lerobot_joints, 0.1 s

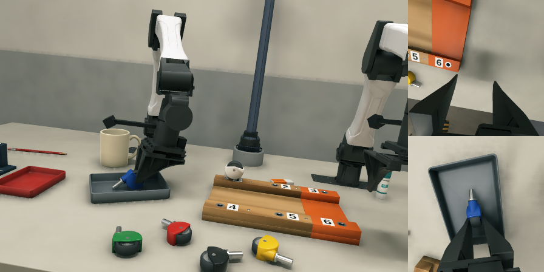R joints 26 9 119 52 100 -98, 362 -233 32, 9 -15 -98, -83 -56 1, 23. L joints 0 23 79 76 89 6, 398 292 109, 3 -1 -100, -11 99 -1, 75. Camera 1035 46 307, -96 -18 -22, -21 97 9
{"right_j1.pos": 26.2, "right_j2.pos": 8.5, "right_j3.pos": 118.7, "right_j4.pos": 51.8, "right_j5.pos": 100.4, "right_j6.pos": -97.7, "right_grip.pos": 31, "left_j1.pos": 0.2, "left_j2.pos": 22.9, "left_j3.pos": 79.3, "left_j4.pos": 76.1, "left_j5.pos": 89.3, "left_j6.pos": 6.4, "left_grip.pos": 100}

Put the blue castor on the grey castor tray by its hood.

{"right_j1.pos": 26.2, "right_j2.pos": 8.6, "right_j3.pos": 118.7, "right_j4.pos": 51.8, "right_j5.pos": 100.4, "right_j6.pos": -97.7, "right_grip.pos": 85, "left_j1.pos": 0.2, "left_j2.pos": 22.9, "left_j3.pos": 79.3, "left_j4.pos": 76.1, "left_j5.pos": 89.3, "left_j6.pos": 6.4, "left_grip.pos": 100}
